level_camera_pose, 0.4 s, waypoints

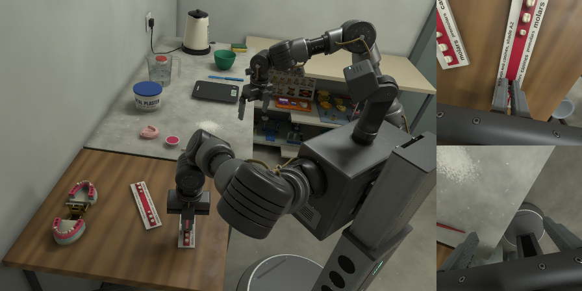R 201 653 1061, 0 100 0, 82 0 58, 110. L -13 744 578, 0 100 0, 100 0 3, 7. Base. Camera 774, 6 61 79, 99 -10 0
R550663515500600500582500558110 L497686395500600500600500503007 B500500500

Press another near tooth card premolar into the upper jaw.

L486675393500600500600500494004
